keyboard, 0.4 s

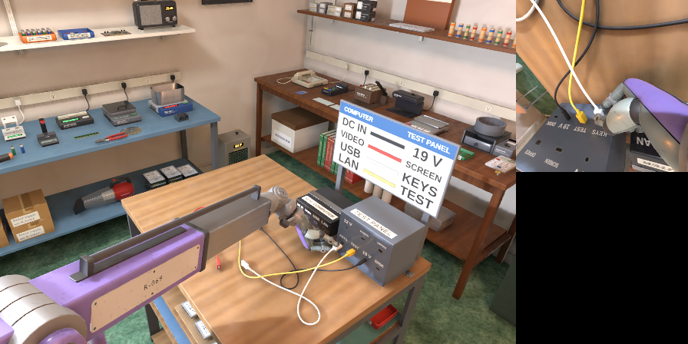R 252 772 885, 95 1 -31, -1 100 1, 0, tips 17 45 121, 17 63 122, 6 33 71, -8 29 64, -17 31 56. Base. Camera 825, 1 50 86, 100 -2 0

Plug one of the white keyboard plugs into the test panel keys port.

> a3 s2 thumb 0 4 -4 index 1 -5 -3
